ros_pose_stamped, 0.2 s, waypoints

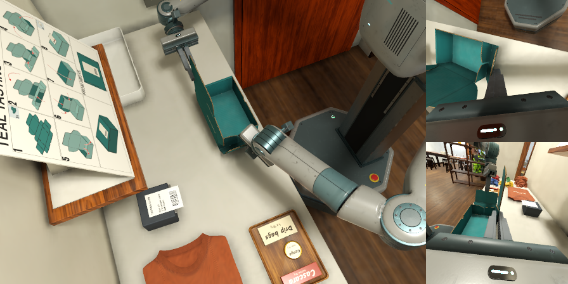R 662 -226 993, -2 95 -31, 100 3 1, 6. L 581 71 910, 0 -41 -91, -39 84 -37, 0. Base. Camera 805 489 1887, -11 -45 -89, -93 36 -7
right_pose: {position: {x: 0.6624, y: -0.2264, z: 0.9927}, orientation: {x: -0.563, y: -0.582, z: -0.412, w: 0.418}}
right_gripper: {position: 0.0059}
left_pose: {position: {x: 0.5809, y: 0.0712, z: 0.9100}, orientation: {x: 0.193, y: -0.959, z: 0.203, w: 0.042}}
left_gripper: {position: 0.0000}
base: {forward: 0.0000, left: 0.0000, turn_left: 0.000}

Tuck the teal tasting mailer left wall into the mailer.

right_pose: {position: {x: 0.6622, y: -0.2206, z: 0.9881}, orientation: {x: -0.572, y: -0.587, z: -0.401, w: 0.410}}
right_gripper: {position: 0.0000}
left_pose: {position: {x: 0.5819, y: 0.0136, z: 0.9240}, orientation: {x: 0.076, y: -0.993, z: 0.088, w: 0.008}}
left_gripper: {position: 0.0160}
base: {forward: -0.0001, left: 0.0000, turn_left: 0.000}
